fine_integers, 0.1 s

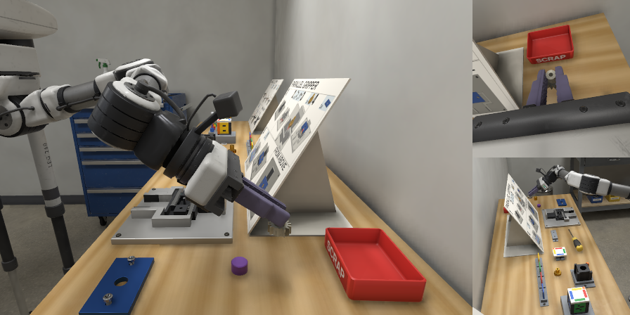R 930 -270 896, 80 16 -58, 20 -98 1, 15. Base. Camera 936 -595 1065, -18 94 -28, 98 18 -1
92957,-27021,89620,-26992,-2817,-13979,1469,0,0,0

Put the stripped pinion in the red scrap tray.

98279,-26396,89381,-26956,-2908,-13956,0,0,8,0
